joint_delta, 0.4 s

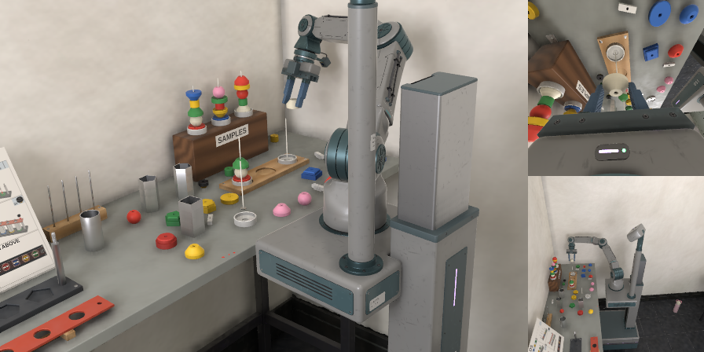R joints -108 -61 -108 69 -32 89 82, 541 -304 192, 1 42 -91, -100 3 1, 45. Torso joints 498. Base. Camera -842 1127 789, 67 -63 -39, -70 -71 -5

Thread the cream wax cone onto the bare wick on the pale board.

R509513507565507457532490 B500500500
